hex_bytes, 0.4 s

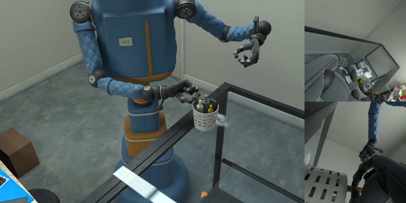R 147 799 1102, 76 8 -65, 64 -32 70, 0, tips 18 33 107, 24 53 109, 6 44 68, -13 41 60. L 327 686 1210, -92 29 -25, -33 -30 89, 6, tips 17 -30 107, 25 -62 109, 6 -44 75, -13 -40 66. Camera 1934, -4 59 81, 100 6 0

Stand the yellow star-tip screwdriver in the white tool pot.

8157F380A800800800FE98027F080B800800800800800800800800800800800800800800800EE3800800800800800800800800800800800800
